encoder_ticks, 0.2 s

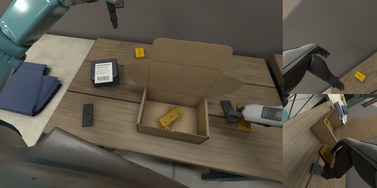R joints 45 64 -52 118 82 -52 -57, 438 -217 97, 37 -2 -93, -1 100 -2, 22, tips 16 21 107, 18 71 108, 7 45 63. L joints 58 52 -33 128 29 -92 57, 538 281 319, 42 3 -91, -89 -19 -42, 96, tips 15 12 123, 21 -106 124, 4 -106 125. Torso joints 325. Base. Head 23 57. Camera 126 27 547, 50 21 -84, 39 -92 0
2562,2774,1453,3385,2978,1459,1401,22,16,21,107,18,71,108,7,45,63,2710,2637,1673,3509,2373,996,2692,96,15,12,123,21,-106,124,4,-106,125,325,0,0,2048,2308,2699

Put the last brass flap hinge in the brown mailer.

2583,2743,1427,3471,2919,1431,1488,7,17,36,102,20,57,102,7,45,63,2710,2637,1673,3509,2373,997,2692,96,15,12,123,21,-106,124,4,-106,125,325,0,0,2048,2308,2699
